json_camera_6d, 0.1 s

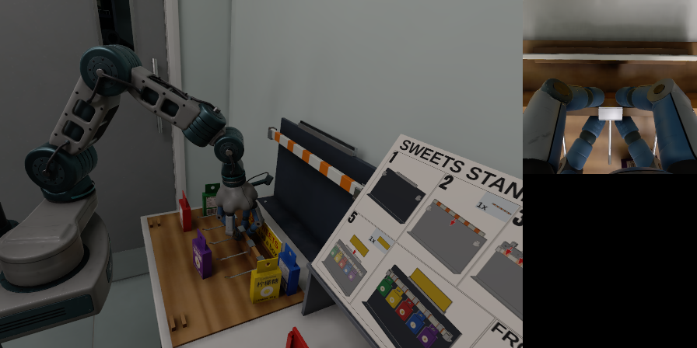R -57 158 821, 7 87 49, -33 48 -81, 25, tips 0 -22 156, 23 0 156, 0 22 156, -21 0 156. Base. Camera 1400, 7 -90 -43
{"arm": {"position": [-0.057, 0.158, 0.821], "rotation": [0.941, 0.103, -0.323, -0.331, 0.484, -0.810], "gripper": 0.025, "thumb": [0.000, -0.022, 0.156], "index": [0.023, 0.000, 0.156], "middle": [0.000, 0.022, 0.156], "ring": [-0.021, 0.000, 0.156]}, "base": [0.000, 0.000, 0.000]}

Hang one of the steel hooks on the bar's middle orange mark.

{"arm": {"position": [-0.057, 0.158, 0.820], "rotation": [0.941, 0.103, -0.323, -0.331, 0.484, -0.810], "gripper": 0.010, "thumb": [0.000, -0.016, 0.155], "index": [0.013, 0.000, 0.152], "middle": [0.000, 0.015, 0.153], "ring": [-0.013, 0.000, 0.153]}, "base": [0.000, 0.000, 0.000]}
